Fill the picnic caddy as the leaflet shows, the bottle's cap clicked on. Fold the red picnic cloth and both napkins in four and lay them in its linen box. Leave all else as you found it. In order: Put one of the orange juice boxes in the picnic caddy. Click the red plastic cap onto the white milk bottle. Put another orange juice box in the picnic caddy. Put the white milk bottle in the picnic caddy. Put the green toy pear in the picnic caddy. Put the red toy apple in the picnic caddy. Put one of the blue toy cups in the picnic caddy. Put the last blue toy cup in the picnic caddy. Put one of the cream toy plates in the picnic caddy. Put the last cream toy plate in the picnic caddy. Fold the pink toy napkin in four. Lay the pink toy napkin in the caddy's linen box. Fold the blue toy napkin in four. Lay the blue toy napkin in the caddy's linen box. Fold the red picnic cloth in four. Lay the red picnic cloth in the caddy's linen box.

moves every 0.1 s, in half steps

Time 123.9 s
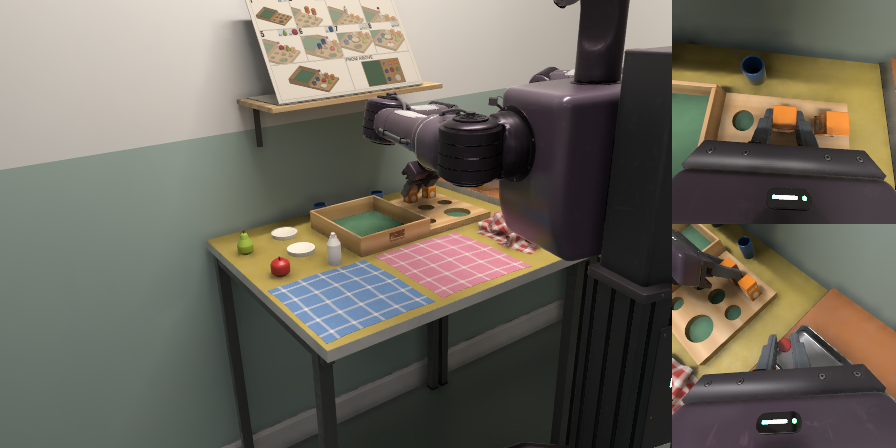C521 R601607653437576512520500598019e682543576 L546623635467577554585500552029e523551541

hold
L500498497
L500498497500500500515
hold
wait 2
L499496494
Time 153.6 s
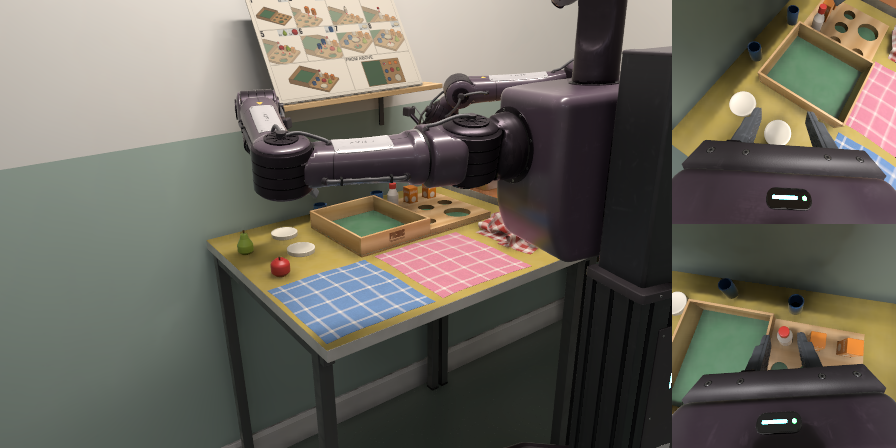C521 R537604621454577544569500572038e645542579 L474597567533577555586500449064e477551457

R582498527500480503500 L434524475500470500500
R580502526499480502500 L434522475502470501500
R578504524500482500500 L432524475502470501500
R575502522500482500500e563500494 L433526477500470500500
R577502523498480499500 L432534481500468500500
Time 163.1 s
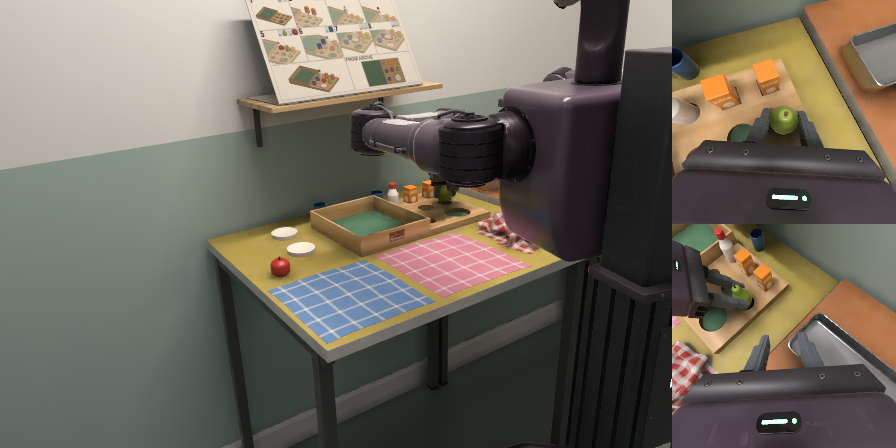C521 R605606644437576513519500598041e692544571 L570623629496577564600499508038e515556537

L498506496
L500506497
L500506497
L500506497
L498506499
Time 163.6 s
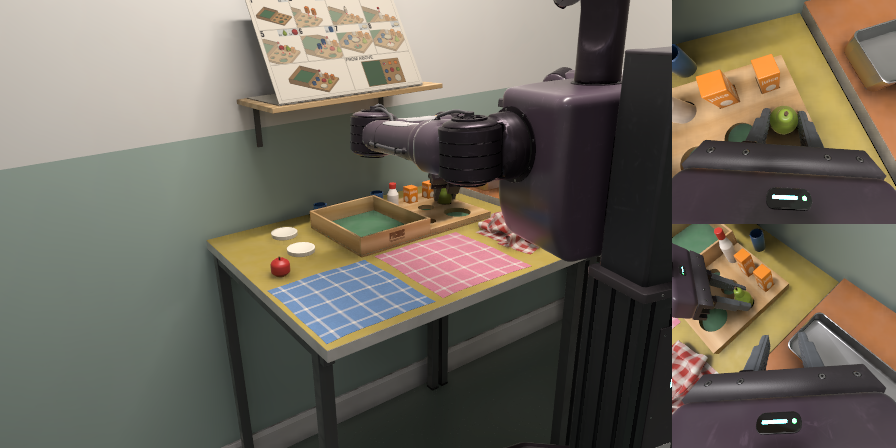C521 R605606644437576513519500598041e692544571 L570626629496577564600499508038e515557537

L498506499
hold
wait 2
L498498496500500500510
L498498496500500500507
L500498497
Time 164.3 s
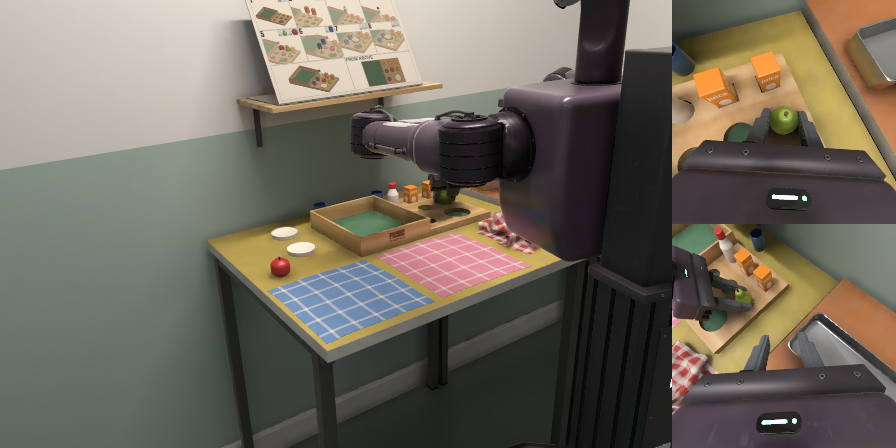C521 R605606644437576513519500598041e692544571 L570627629496577564600499508038e515558537

hold
hold
hold
L500498497500500500509
hold
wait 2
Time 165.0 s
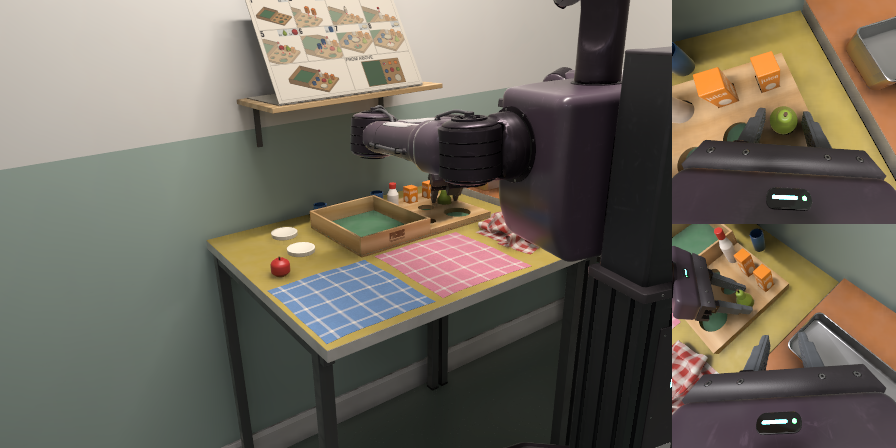C521 R605606644437576513519500598041e692544571 L570627629496577564600499508052e516558537

hold
hold
L499490492
L500476480
L501458464
L502442450e481470492
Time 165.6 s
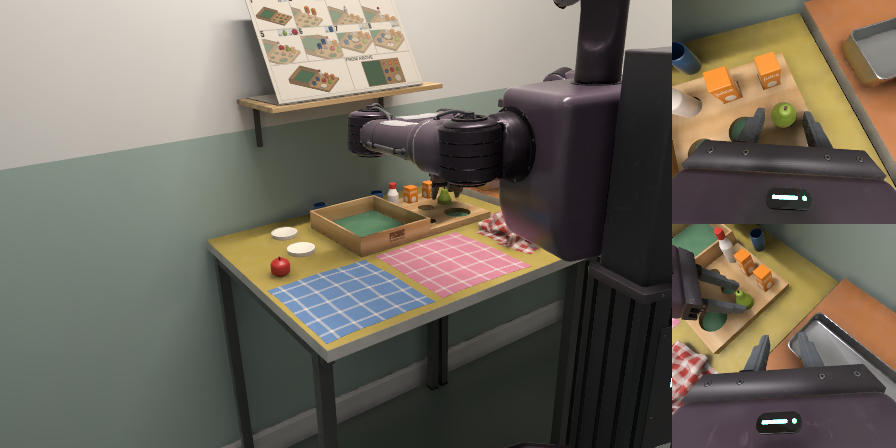C521 R605606644437576513519500598041e692544571 L571622625496577564600499508054e513556536

L500446456
L499474477
hold
hold
L500498497
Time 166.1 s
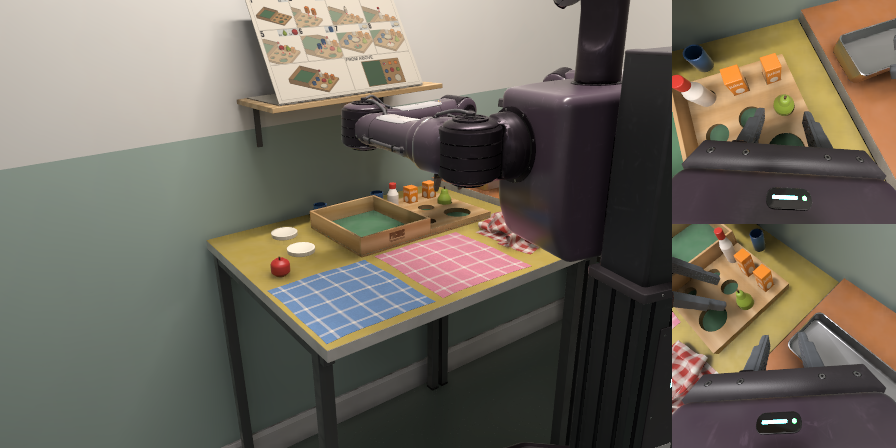C521 R605607644437576513519500598041e692544571 L571615619496577564600499508054e511552535

L482494480500504500505
L449486454502508501500
L426482435500510500512
L420482430500512500500e414494424
L420486430500512500500e419494414
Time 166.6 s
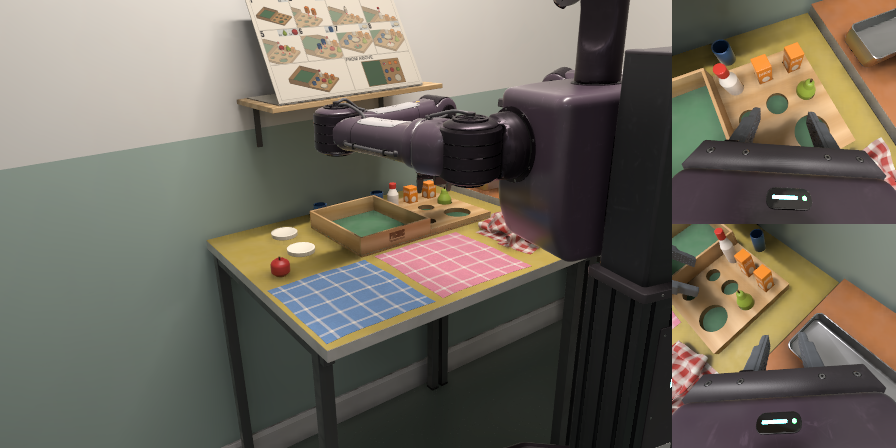C521 R605606644437576513519500598041e692544571 L557612607500577564600500500066e495551521

L421492431500508500500e430500405
L421498431500506500500e437504403
L421500431500506500500
L421500431500506500500
L420498433500506500500
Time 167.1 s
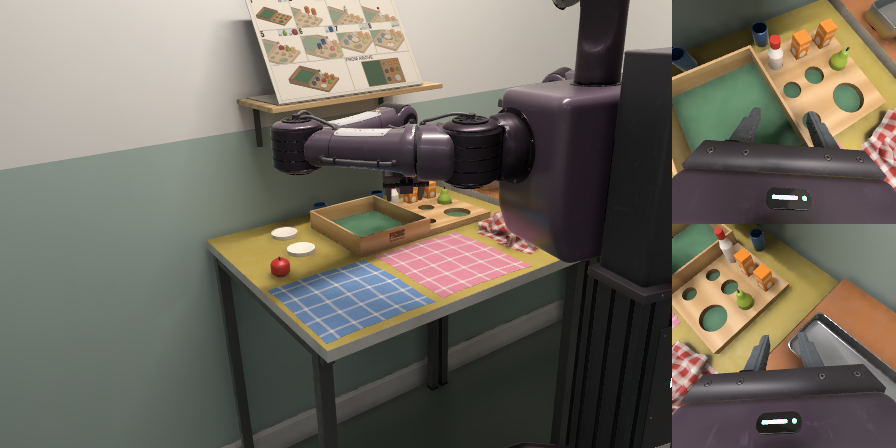C521 R605606644437576513519500598041e692544571 L537611590504576565600500494066e478552491

L420500433498506499500
L423500432498504499500
L423500432500504500500
L420500433500506500500
L420498433500506500500
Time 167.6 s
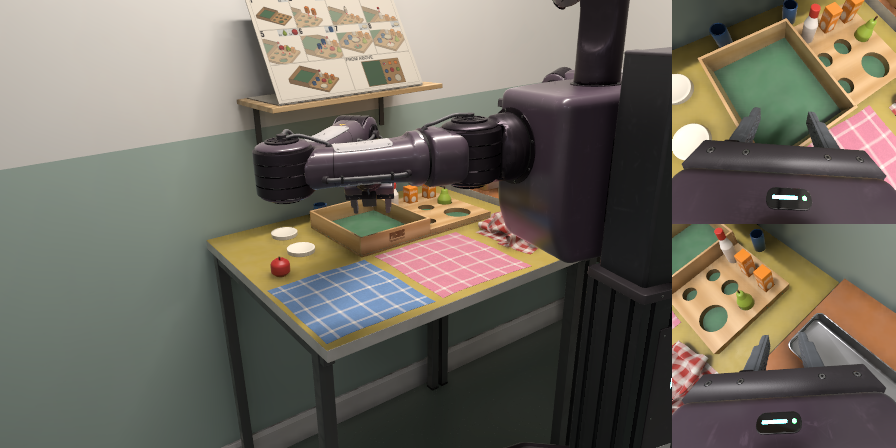C521 R605606644437576513519500598041e692544571 L513611569508577564599500488066e477554457

L421498431500506500500
L423500432500506500500
L422500434499504502500
Re495502504 L422498434499504502500e534504436
L421500431500506500500e532508442
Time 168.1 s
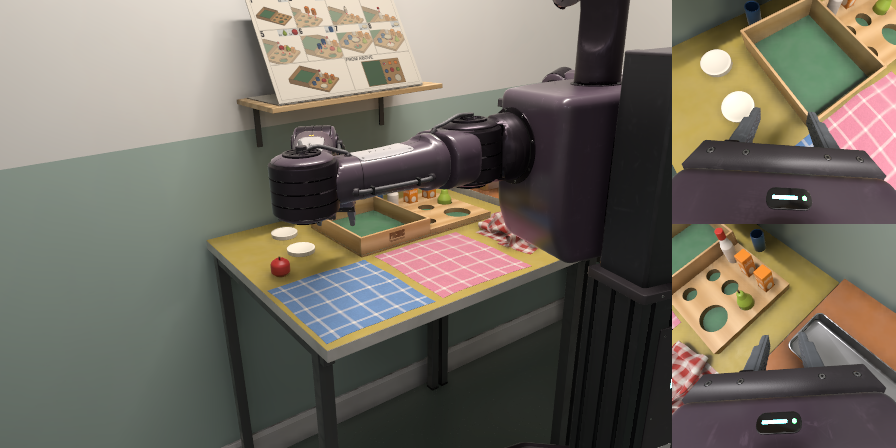C521 R605606644437576513519500598041e692544572 L491611551511577563599500483066e486553432

L425502433
L430504437
L434504440
L436506439
L436504439
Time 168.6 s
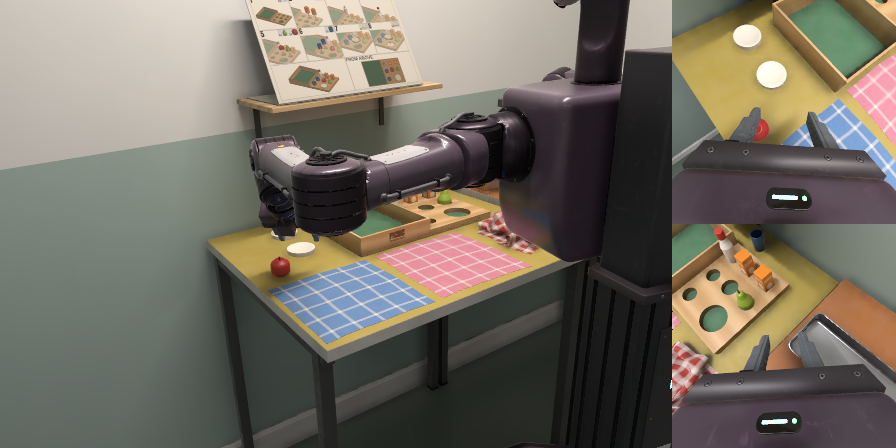C521 R605606644437576513519500598041e692544572 L471613533512576563598500481066e495552420

L436504439e511498485
L450510457
L474518489
L491522509
L498524516
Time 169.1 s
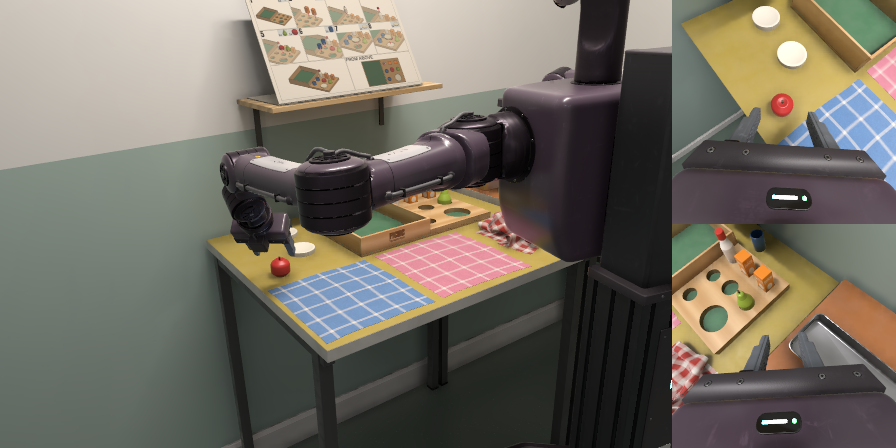C521 R605606644437577513519500598041e692544572 L460617525512577563598500481066e495552420

L499518512
hold
hold
hold
L503498500
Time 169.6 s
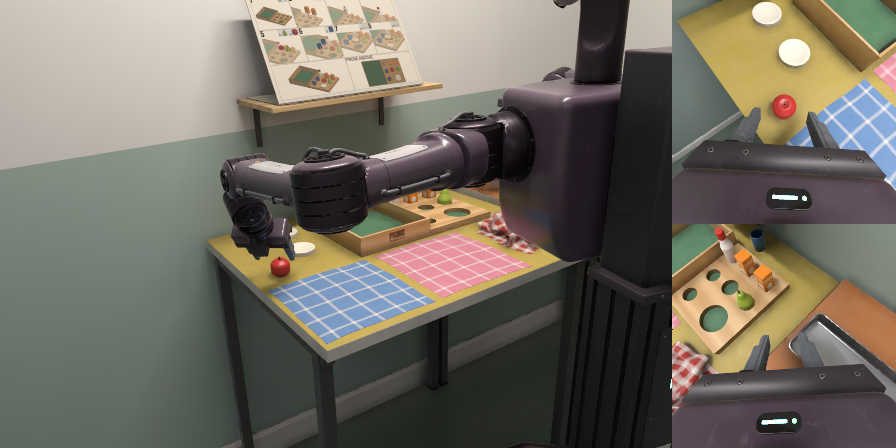C521 R605606643437576513519500598041e692544572 L459619527512577563598500481066e494552421

hold
hold
L504498501
L506498502
hold
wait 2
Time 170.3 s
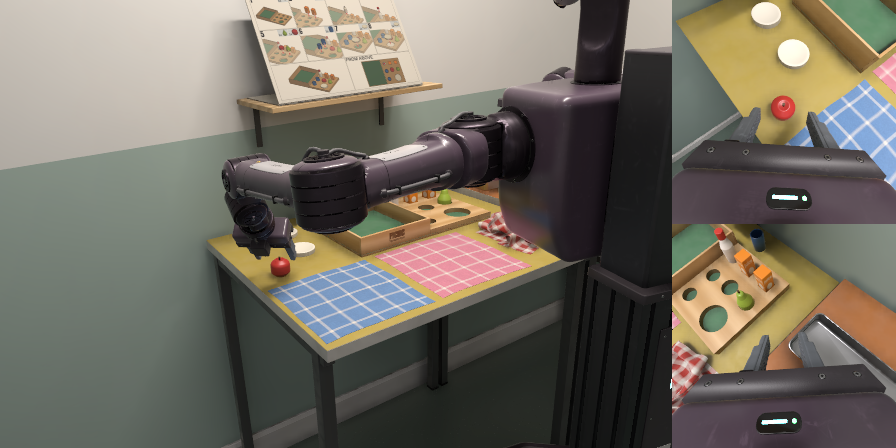C521 R605606644437576513519500598041e692544572 L460619527512577563598500481066e494552421

L503508507
L506520516500502500500
L505526521
L505524521
L504522518
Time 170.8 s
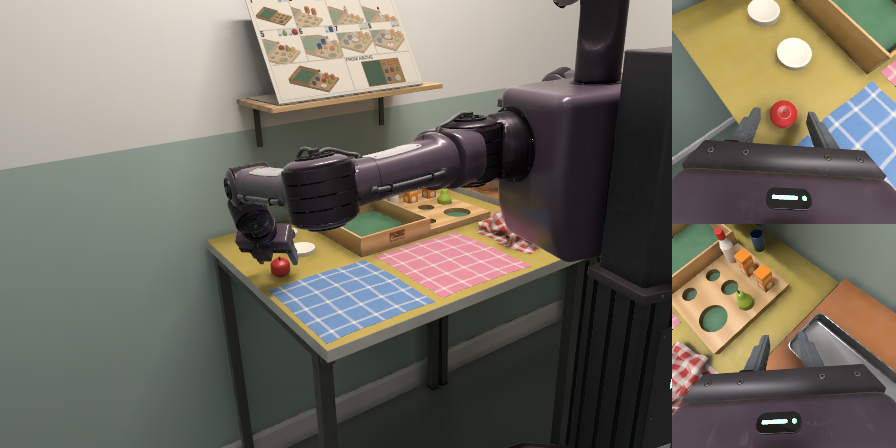C521 R605606644437577513519500598041e692544572 L461625532513577563598500480066e491552425

L506522516
L506514509
hold
hold
L501496498500500500484
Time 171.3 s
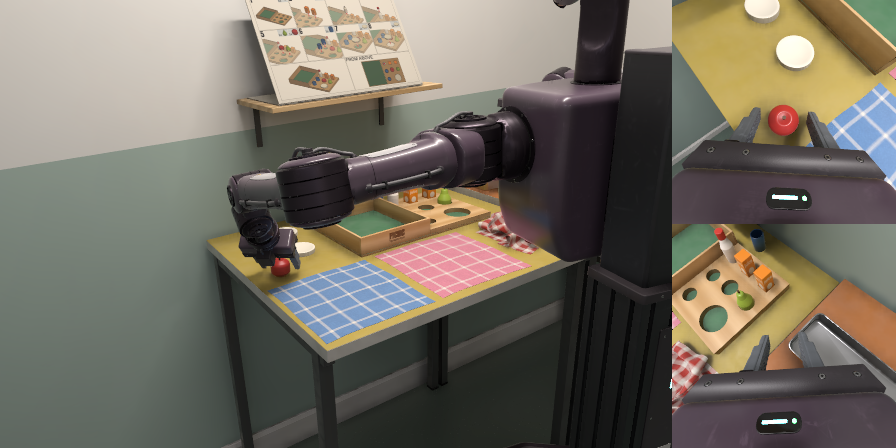C521 R605606643437576513519500598041e692544572 L461628534513577563598500480066e489553427

hold
hold
hold
hold
hold
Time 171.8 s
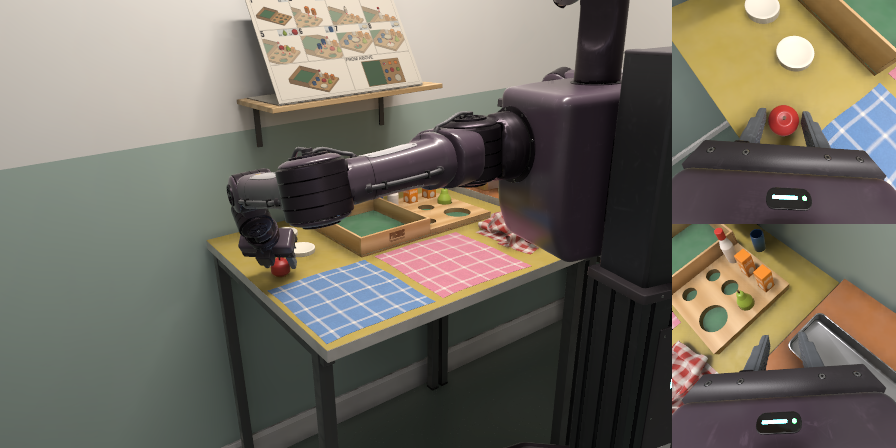C521 R605606644437576513519500598041e692544572 L461628534513577563598500480050e489553427

L501498498502500501489
hold
L501498498500500500500
hold
L503498500
hold
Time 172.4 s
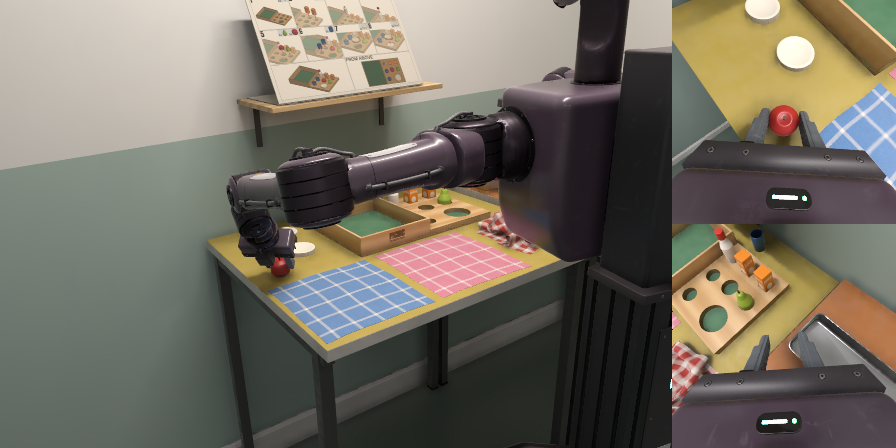C521 R605606644437576513519500598041e692544572 L461628534513576563598500480042e489553427

hold
hold
L501486498
L503472500
L511454505
L522440511e502508497
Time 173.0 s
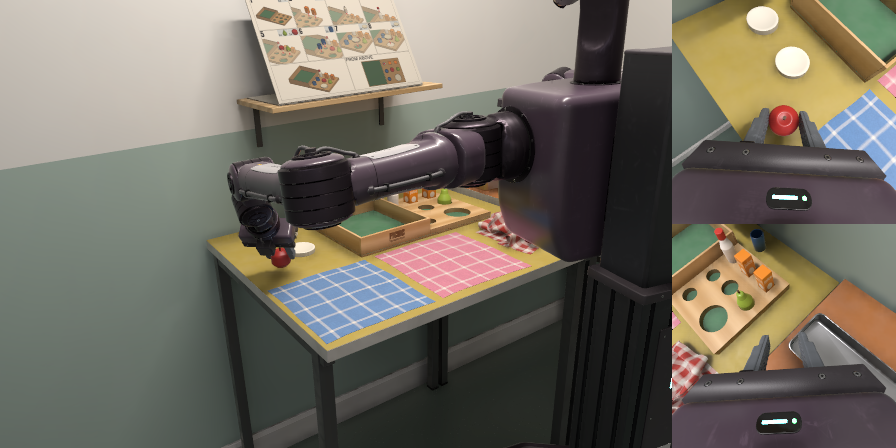C521 R605606643437577513519500598041e692544572 L462621535513576563598500480042e490552426

L543450526
L561466542
L570474550
L571476551
L576484555
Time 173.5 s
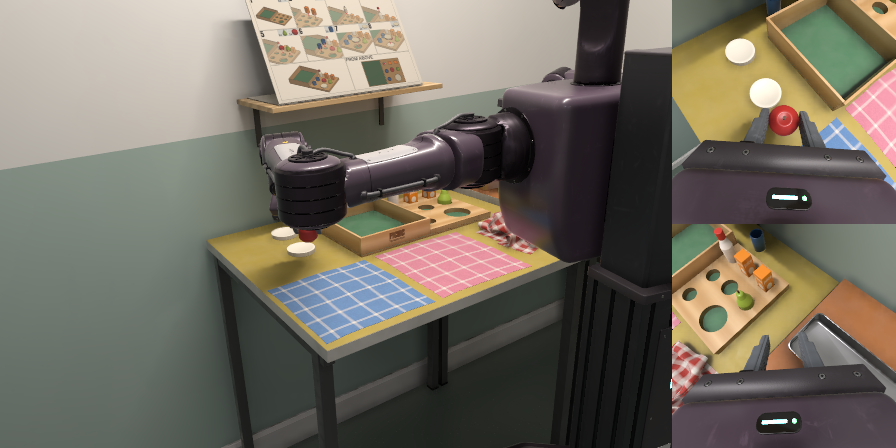C521 R605606644437576513519500598041e692545572 L479612548513577563598500481042e488553429

L577492560
L578498563
L580498563
L580498563
L579498562
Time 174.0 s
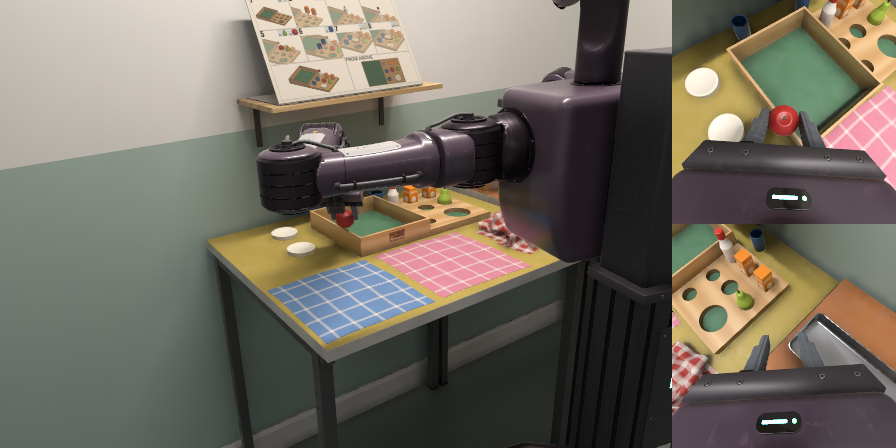C521 R605606644437577513519500598041e692545572 L499612564513577563598500480042e479553446

L579498562
L579496564e481498602
L578498563e490494606
L579498562e496492608
L579498562
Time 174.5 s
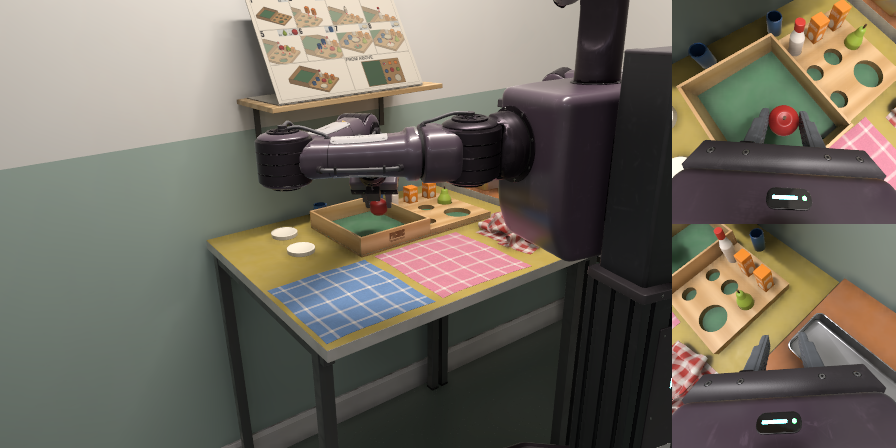C521 R605607644437577513519500598041e692544572 L523612584513577563598500480042e475553473

L578496563
L579498562
L579498562
L578496563e540496602
L574498561e545496594
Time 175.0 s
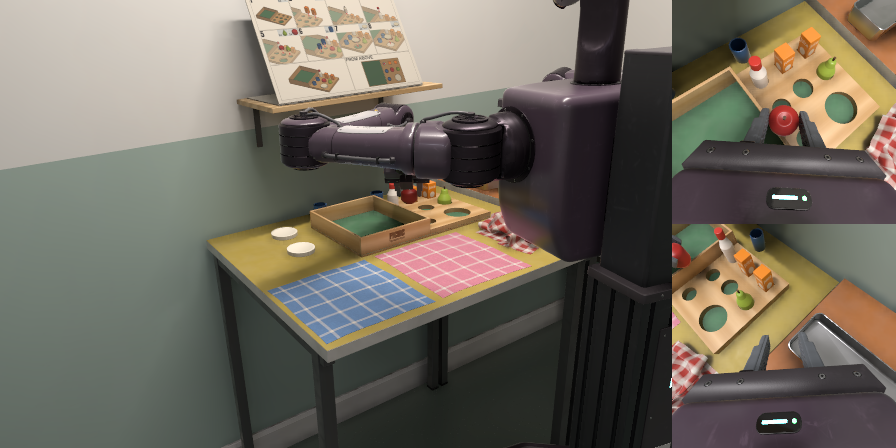C521 R605606644437576513519500598041e692544571 L544612603513577563598500480042e482552502

L556504553e541500574
L536512546
L524516545
L524518542
L522526538
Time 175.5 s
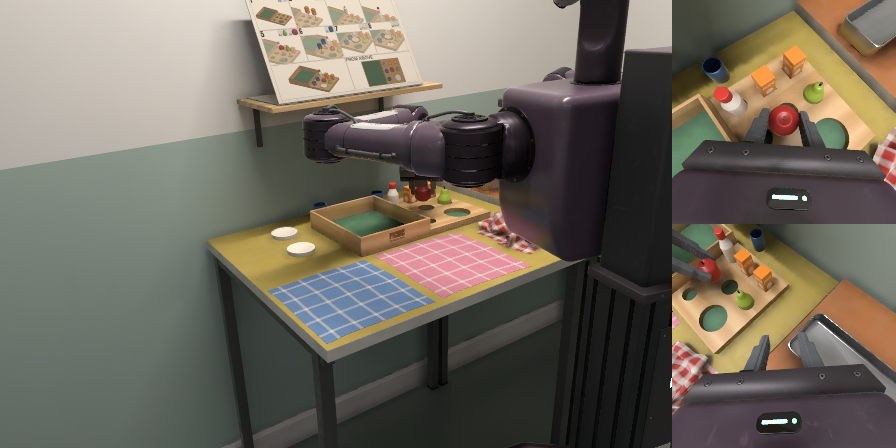C521 R605606644437576513519500598041e692544571 L554617616513577563598500480042e492554518

L519530531
L512524518
L505514504
hold
hold
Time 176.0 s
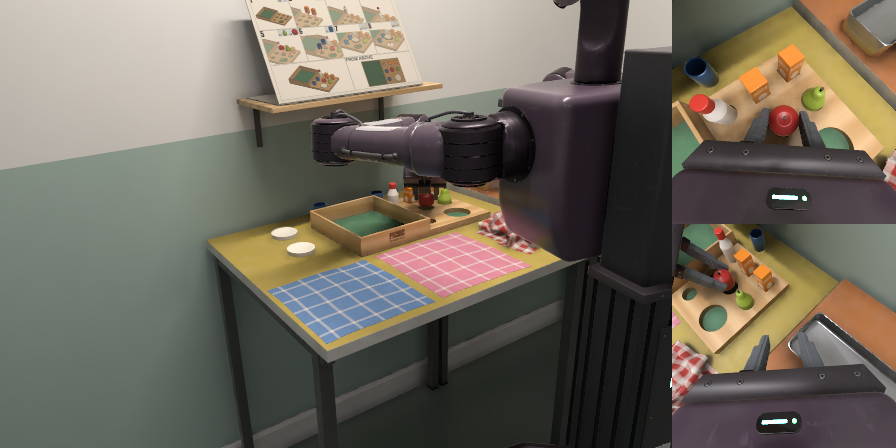C521 R605606644437576513519500598041e693544571 L556622620513577563598500480042e496557522

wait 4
L498498496
L496498495
hold
hold
hold
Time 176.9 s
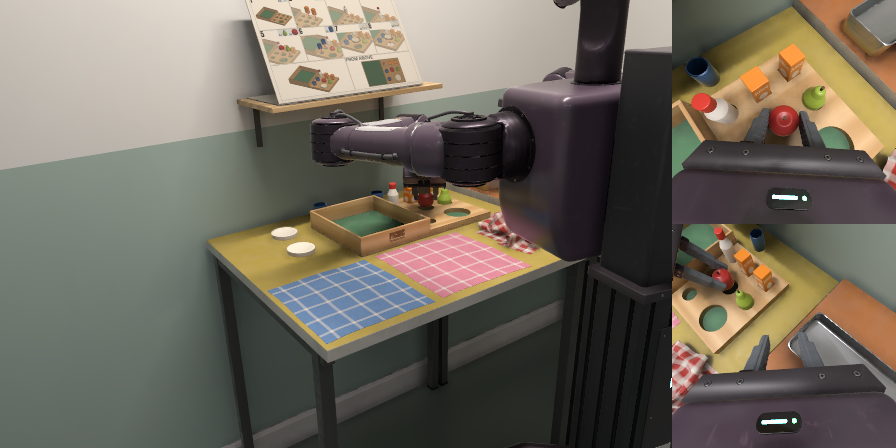C521 R605606644437576513519500598041e693544571 L556622620513577563598500480042e495557522

L502500501
L502502501
L503504500
L501504498
L500506497
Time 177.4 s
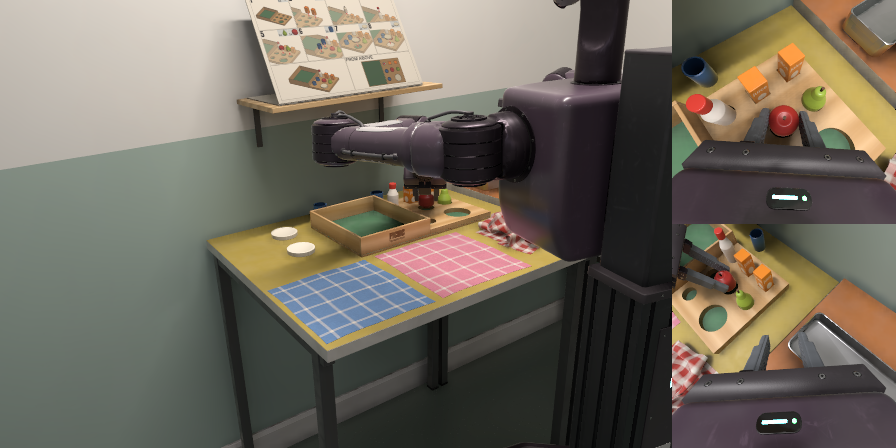C521 R605606644437576513519500598041e693544571 L556623620513577563598500480042e496557522

L498506496
L498508496
L500508497
L498508499
L500508500e504498505
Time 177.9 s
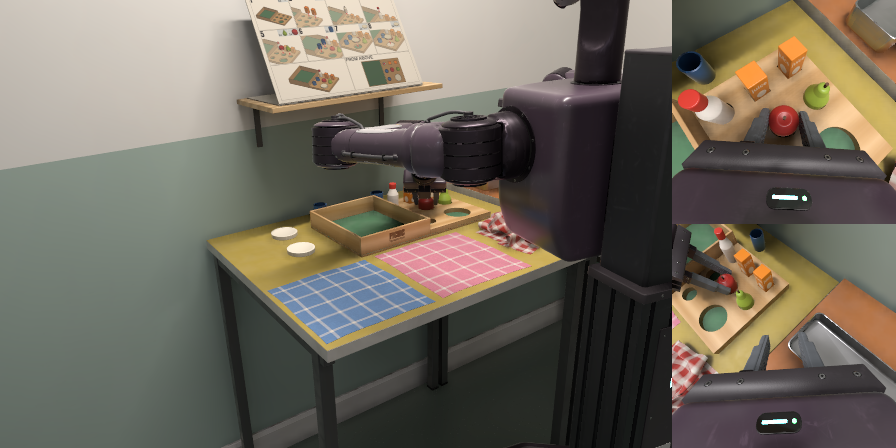C521 R605606644437576513519500598041e693544571 L556626620513577563598500480042e496558522

hold
hold
L498498496
hold
hold
hold
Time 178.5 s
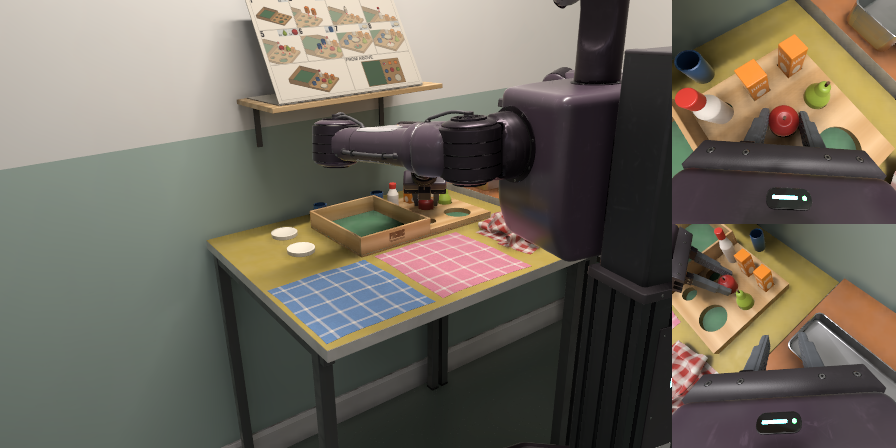C521 R605606644437576513519500598041e693544571 L556626620513577563598500480042e496558522

L500498497500502500506
hold
hold
hold
hold
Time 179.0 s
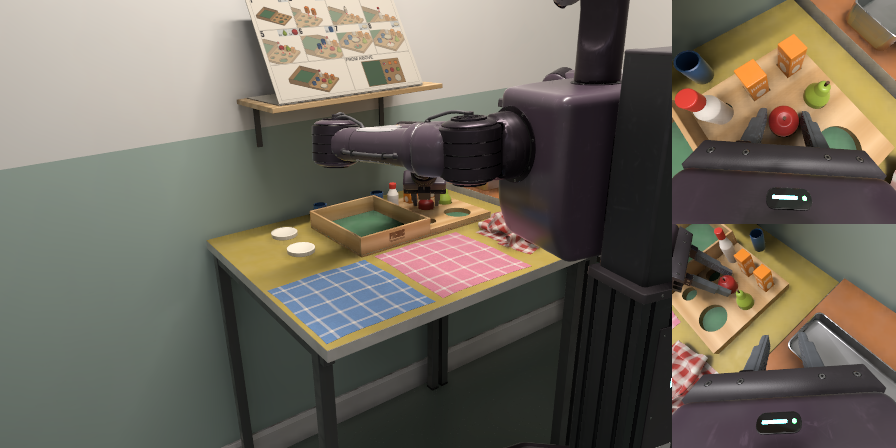C521 R605606644437576513519500598041e693544571 L556626620513577563598500480048e496558522

hold
L500498497500500500505
hold
hold
hold
L499492492
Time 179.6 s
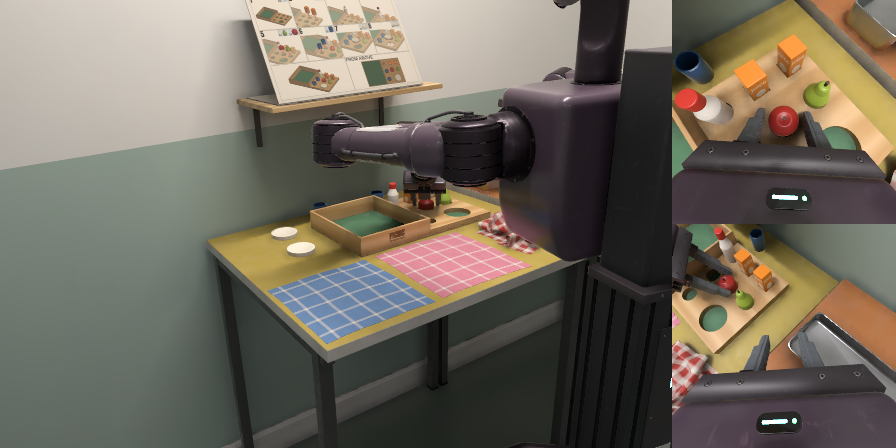C521 R605606644437576513519500598041e693544571 L556626620513577563598500480053e496558522

L497478480
L492460467
L490446456
L491454461
L495478479
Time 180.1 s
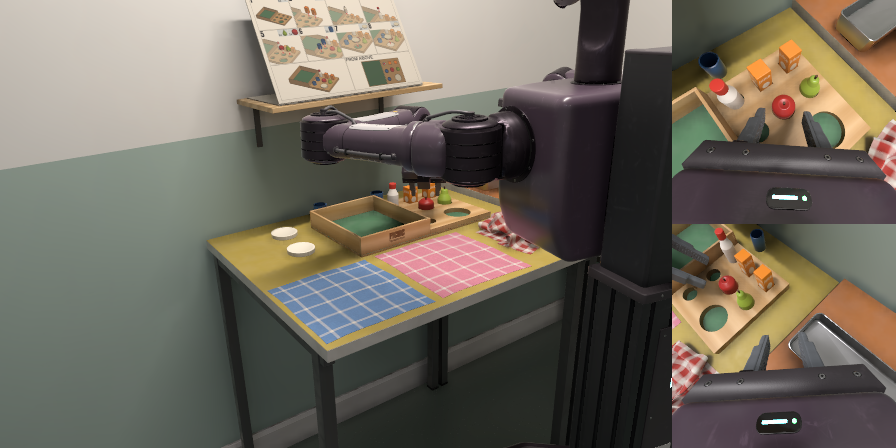C521 R605606643437576513519500598041e693544571 L554615611513576563598500480053e491554517

hold
hold
hold
hold
L469494495503490500500
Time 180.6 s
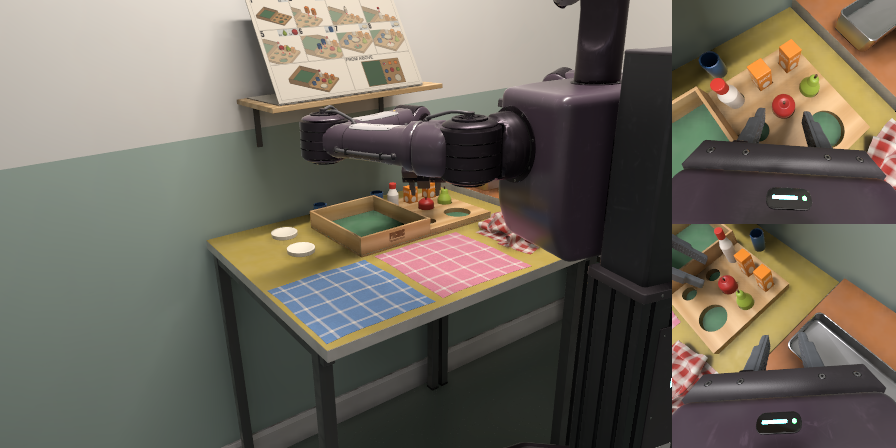C521 R605606644437576513519500598041e692544571 L554615611513577563598500480053e491554516

L439492493506482499500e479498470
L428492490506480499500e475498467
L428492490506482499500e476498465
L428494490506482499500
L430494491506480502500
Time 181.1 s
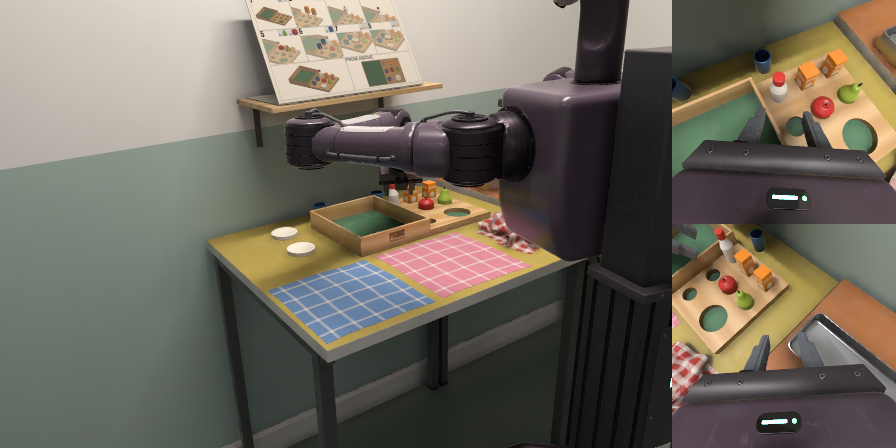C521 R605606644437576513519500598041e692544571 L534614609501573569600500499053e484553506

L430494491506480502500
L431494497506480499500
L438496522506482499500
L446498547504484501500
L453502562504486501500e518498537
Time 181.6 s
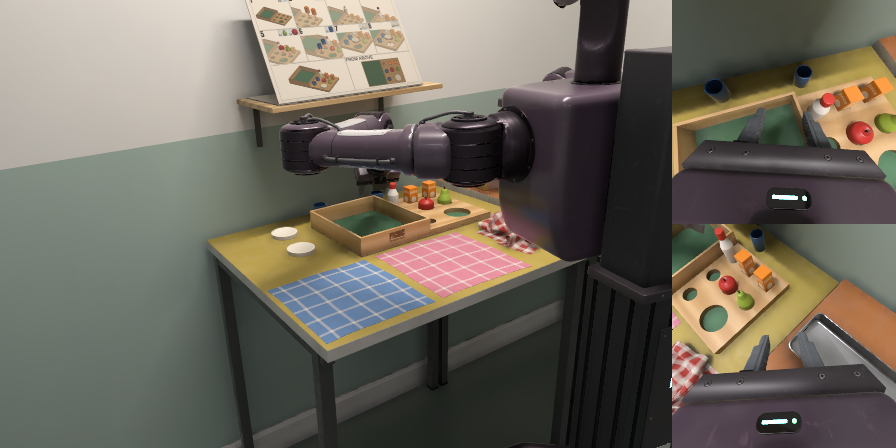C521 R605606643437576513519500598041e692544571 L518613614489570571599500515053e482555503

L453502562506486502500
L451500561506484502500
L456500557504484501500
L487500549502488501500
L518502543502490501500
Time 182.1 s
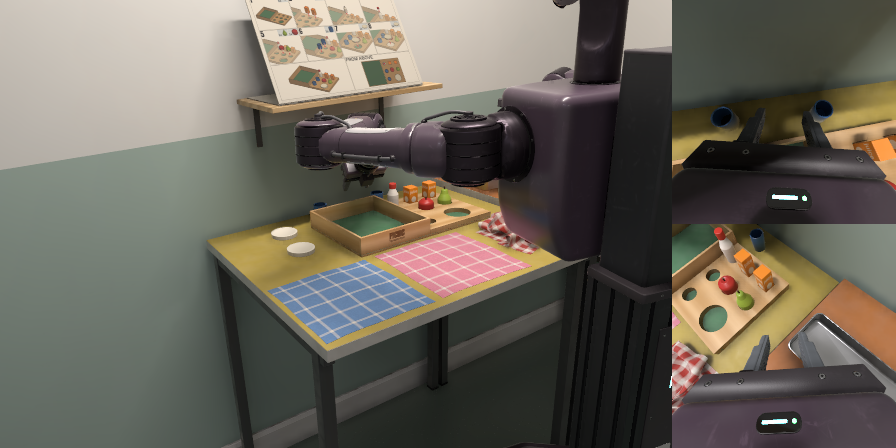C521 R605606644437576513519500598041e693544571 L508614632479567571596500529053e489556513

L532502541502490501500
L535502537500492500500e546502553
L538504532498494499500e548500549
L541506529496494499500
L541508529494494498500
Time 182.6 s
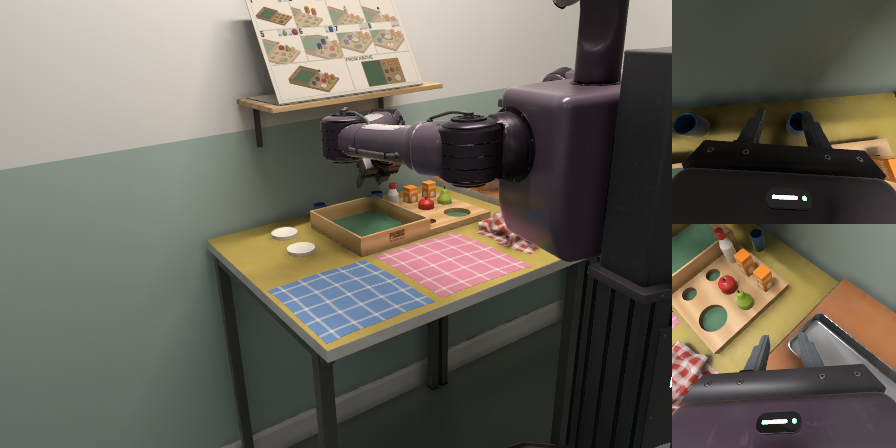C521 R605606644437576513519500598041e693544571 L518616643474569568593500536053e500556527

L540508526494496498500
L525504513
hold
L498498496
hold
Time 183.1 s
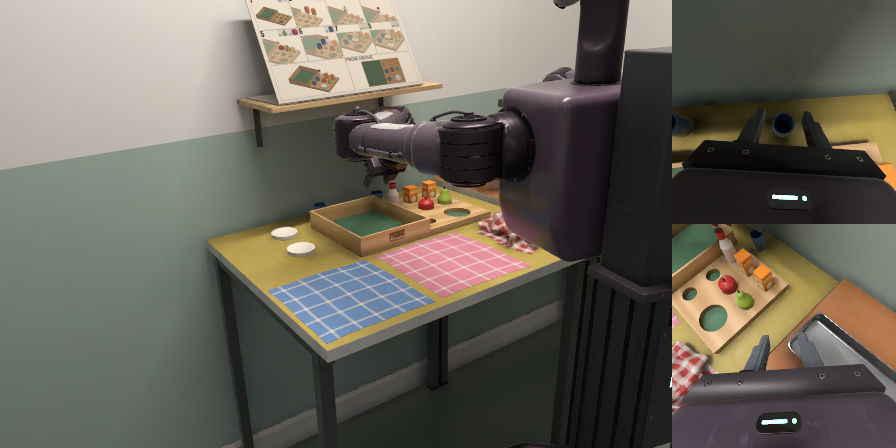C521 R605606644437576513519500598041e693544571 L523617646473570566593500537053e507557532

L500500497498500499500
L500508500497500498500
L500516500494500495500
L498518499492500494500
L501518498492500497500
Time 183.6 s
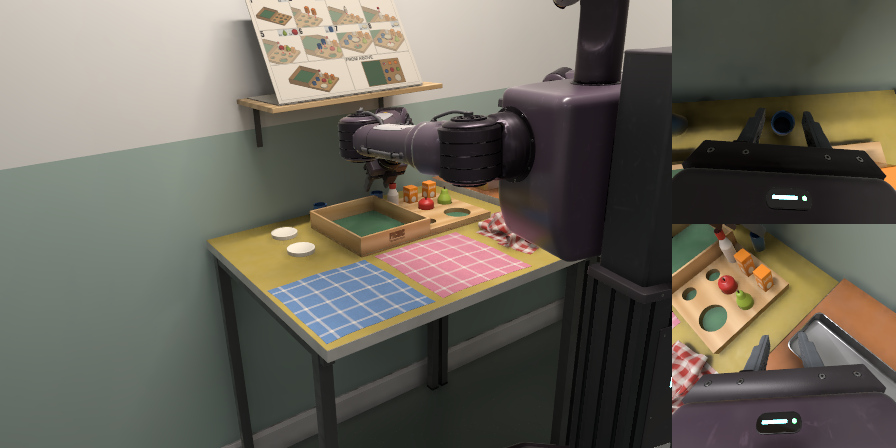C521 R605606644437576513519500598041e693544571 L523621646476575562593499537053e509558534

L500516497494498498500
L500516497494500498500
L498516496492500497500
L498516496
L500510497497500498500
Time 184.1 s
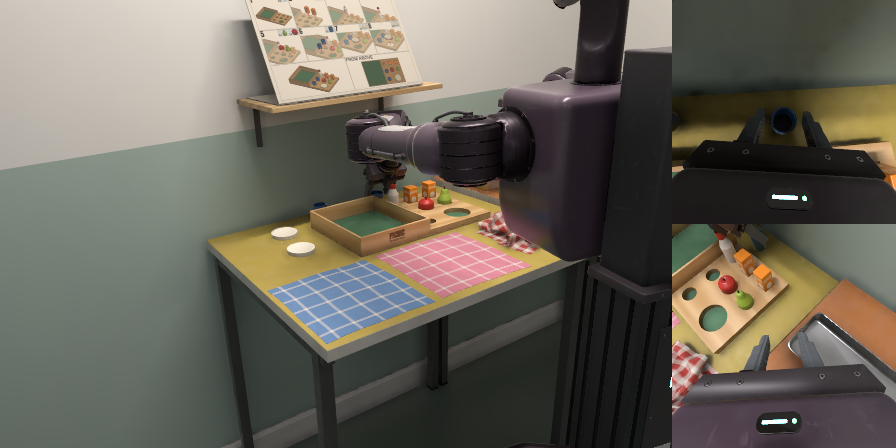C521 R605606644437576513519500598041e693544571 L523625647477578558593500537053e513560536

hold
hold
L500498497502500501491
hold
L498498496
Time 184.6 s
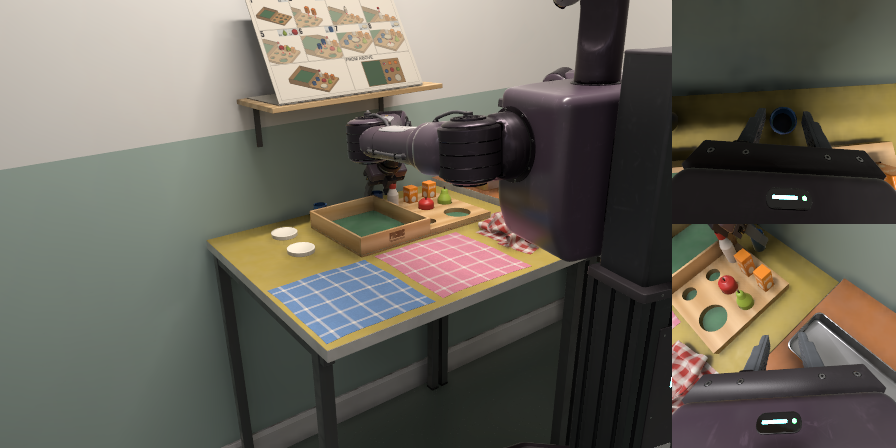C521 R605606644437576513519500598041e693544571 L523626647477579557593500537052e514560536

hold
hold
L500498497501500498489
hold
hold
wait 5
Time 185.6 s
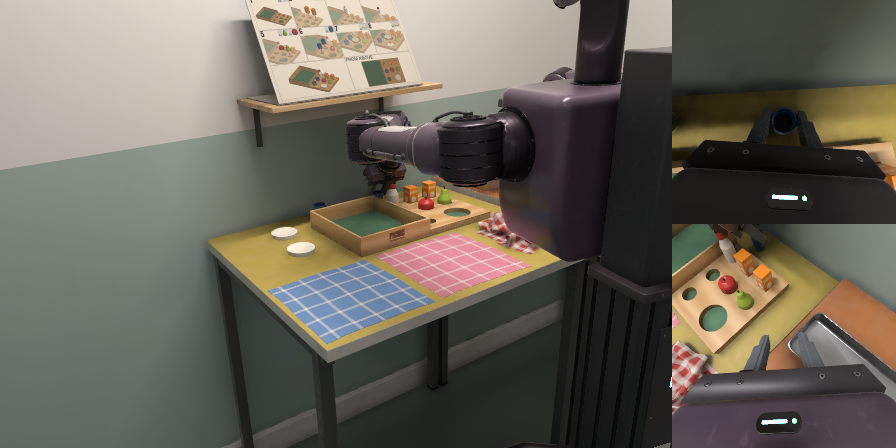C521 R605606644437576513519500598041e693544571 L523626647477579558593499537037e513560536

L500488497502500501500
L498476496506500502500e494486498
L489460492514502505500e472482485
L481450486520504507500
L474458481520506507500
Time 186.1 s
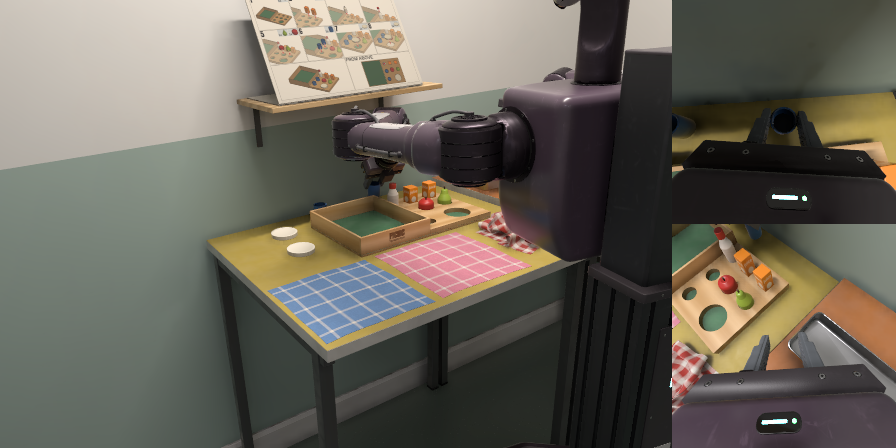C521 R605606644437576513519500598041e693545571 L520617645475571566593499535037e506557531

L472468477517506507500
L472472477515506506500
L471474475515508503500
L464476457510510503500
L460480439506514502500
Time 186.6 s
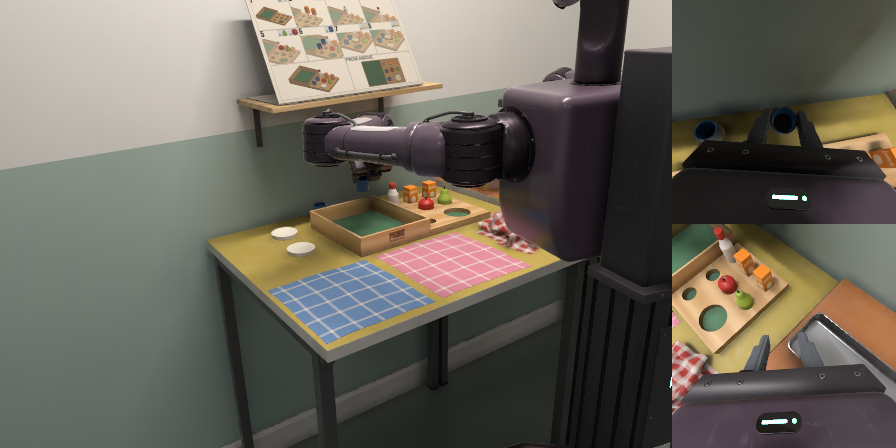C521 R605606644437576513519500598041e693545571 L511610636478561576596500528037e492555518

L474486422500520500500e447486423
L499492413497524498500
L521496426494528498500
L535498444490530500500
L541498453487530501500
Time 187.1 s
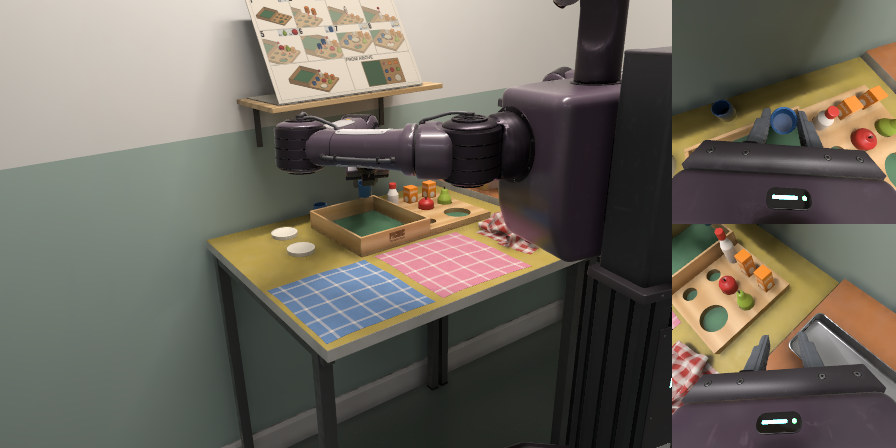C521 R605606644437576513519500598041e692544571 L514609617498565576600500503037e480553498

L541498453488530499500
L538496451490530500500
L538496454490530500500
L549498473489528502500e505484514
L560500496489524502500
